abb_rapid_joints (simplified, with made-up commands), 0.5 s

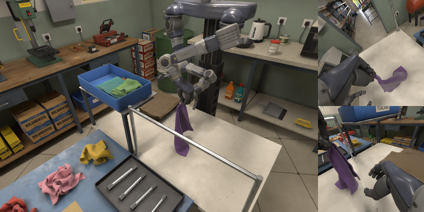R joints -76 21 -1 72 -54 -93 145, 359 161 149, 57 38 -73, 55 -83 0, 40, tips 15 19 124, 21 74 125, 4 74 125, -12 74 121, -28 76 109. L joints 22 101 -116 81 92 -101 159, 482 218 271, 0 0 -100, 24 -97 0, 0, tips 9 -39 125, 22 -49 125, 1 -53 127, -12 -47 121, -27 -49 109. Torso joints 697. Base. Camera 1131 719 845, -55 -60 -58, -71 70 -5
T_ROB_R: MoveAbsJ [-76.5,21.4,-0.9,72.2,-54.2,-93.1,145.5], v10, fine, tool0;
T_ROB_R: g_MoveTo 40.2;
T_ROB_R: Set_thumb [14.6,19.1,124.2];
T_ROB_R: Set_index [21.0,74.2,125.2];
T_ROB_R: Set_middle [4.4,74.4,124.8];
T_ROB_R: Set_ring [-12.4,74.4,121.2];
T_ROB_R: Set_little [-27.8,76.3,108.9];
T_ROB_L: MoveAbsJ [21.8,100.6,-115.6,81.3,91.9,-101.5,159.2], v10, fine, tool0;
T_ROB_L: g_MoveTo 0.0;
T_ROB_L: Set_thumb [8.6,-39.4,124.6];
T_ROB_L: Set_index [22.1,-49.2,125.3];
T_ROB_L: Set_middle [0.8,-52.7,126.6];
T_ROB_L: Set_ring [-12.3,-46.6,121.5];
T_ROB_L: Set_little [-27.3,-48.7,109.2];
Set_torso [697.5];
Set_base [0.0,0.0,0.0];

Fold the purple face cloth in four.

T_ROB_R: MoveAbsJ [-76.4,21.4,-0.9,72.2,-54.1,-93.0,145.4], v10, fine, tool0;
T_ROB_R: g_MoveTo 40.3;
T_ROB_R: Set_thumb [14.7,19.4,124.2];
T_ROB_R: Set_index [21.0,73.8,125.2];
T_ROB_R: Set_middle [4.5,73.9,124.8];
T_ROB_R: Set_ring [-12.3,74.5,121.2];
T_ROB_R: Set_little [-27.8,76.5,108.9];
T_ROB_L: MoveAbsJ [21.9,100.7,-115.6,81.4,91.9,-101.4,159.1], v10, fine, tool0;
T_ROB_L: Set_thumb [20.1,-82.0,100.9];
T_ROB_L: Set_index [17.9,-26.3,112.9];
T_ROB_L: Set_middle [5.3,-39.5,118.7];
Set_base [0.0,-0.2,0.0];
